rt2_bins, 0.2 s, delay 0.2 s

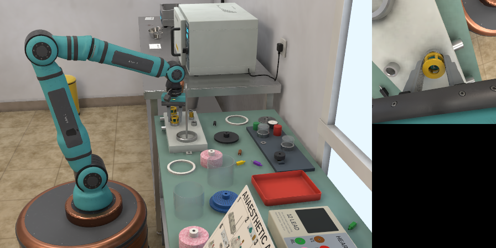R 422 171 61, 0 0 -100, -100 -1 0, 37. Base. Camera 685 -1605 849, -11 90 -41, 99 11 -1

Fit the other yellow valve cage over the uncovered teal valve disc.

0 128 128 128 128 128 128 105 128 128 128
